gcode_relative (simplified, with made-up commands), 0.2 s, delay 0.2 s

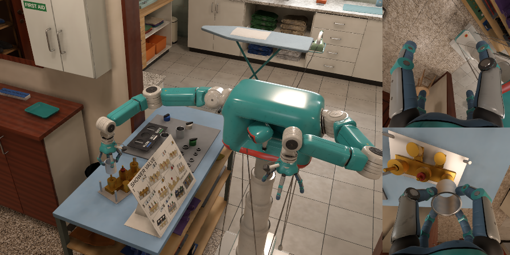R 363 -686 188, 0 -1 -100, 75 -66 1, 48, tips 0 -30 123, 31 0 123, 0 31 123, -30 0 123. L 395 141 390, 0 0 -100, 0 -100 0, 126, tips 0 73 123, 73 0 123, 0 -73 123, -73 0 123. Base. Camera 1515 238 1348, -77 -33 -55, -41 91 2

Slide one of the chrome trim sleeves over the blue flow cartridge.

T1 G91 G1 X0.5 Y-1.1 Z-21.7 A0.3 B-0.3 C0.0 S33.0
T2 G91 G1 X-0.3 Y0.0 Z0.1
